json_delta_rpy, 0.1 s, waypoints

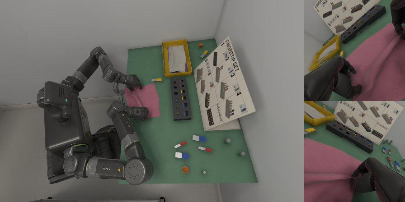R 469 -64 15, 7 17 -98, 92 -38 0, 0, tips 15 41 123, 16 57 125, 6 45 63, -10 43 56, -22 41 51. L 488 124 17, 1 5 -100, -98 21 0, 21, tips 15 -22 124, 15 -72 126, 7 -44 74, -10 -40 66, -22 -39 60. Base. Camera 502 -440 846, 5 46 -89, 92 -37 -14

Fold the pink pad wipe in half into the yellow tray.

{"right": {"position": {"x": 0.2, "y": 0.2, "z": -0.7}, "rotation": {"roll": -0.3, "pitch": 0.0, "yaw": 0.5}, "thumb": {"thumb_x": 0.6, "thumb_y": 5.2, "thumb_z": -1.2}, "index": {"index_x": 0.8, "index_y": -5.8, "index_z": -1.6}, "middle": {"middle_x": -0.1, "middle_y": 0.3, "middle_z": 0.0}, "ring": {"ring_x": -0.5, "ring_y": 0.3, "ring_z": -0.2}, "little": {"little_x": 0.4, "little_y": 0.0, "little_z": -0.3}}, "left": {"position": {"x": 0.0, "y": -0.2, "z": -2.9}, "rotation": {"roll": 0.0, "pitch": 0.1, "yaw": 0.0}, "grip": 0.21, "thumb": {"thumb_x": -0.1, "thumb_y": 0.1, "thumb_z": 0.2}, "index": {"index_x": -0.2, "index_y": 0.9, "index_z": -0.8}, "middle": {"middle_x": 0.0, "middle_y": 0.0, "middle_z": 0.1}, "ring": {"ring_x": 0.2, "ring_y": -0.4, "ring_z": -0.3}, "little": {"little_x": 0.1, "little_y": -0.1, "little_z": 0.0}}, "base": {"forward": 0.3, "left": 0.0, "turn_left": 0.0}}
